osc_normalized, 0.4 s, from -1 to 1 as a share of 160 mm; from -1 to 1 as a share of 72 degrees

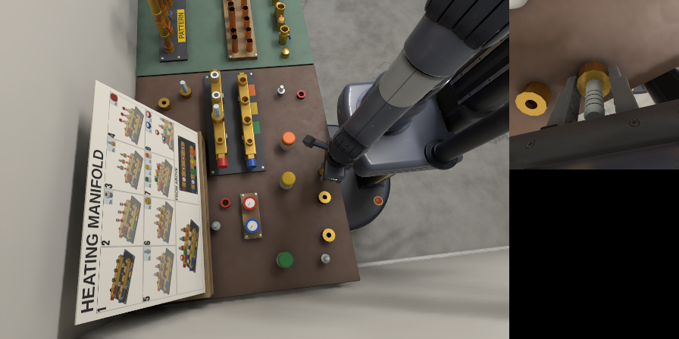R 246 145 26, 0 -1 -100, -27 -96 1, 34. Base. Camera 507 369 801, -6 -31 -95, -99 12 3

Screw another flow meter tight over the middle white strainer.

[0.191, -0.161, 0.408, 0.001, 0.003, 0.281, 0.53, 0.000, 0.000, 0.000]
